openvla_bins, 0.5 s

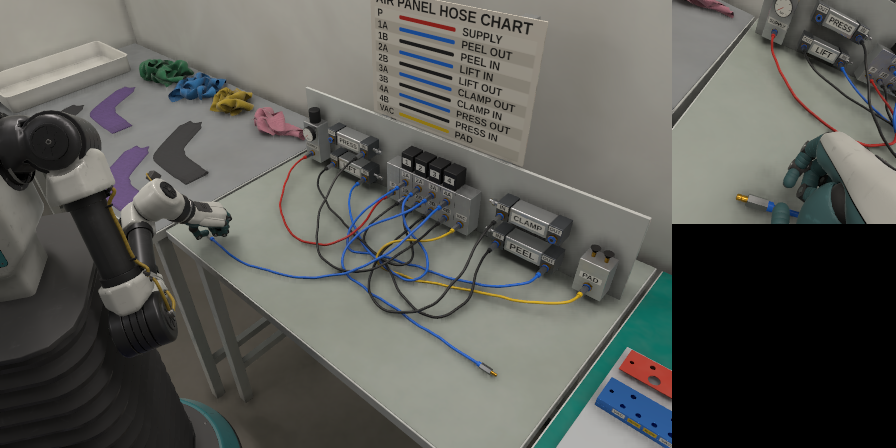R -308 25 1326, -3 65 76, 85 -37 36, 7, tips 17 31 107, 18 63 108, 7 44 74, -10 40 66, -22 40 59. Base. Camera 854, -7 -77 -63

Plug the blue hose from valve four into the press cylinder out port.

128 145 141 128 128 126 19 128 128 128 128 128 128 128 128 128 128 128 128 128 128 128 128 128 128
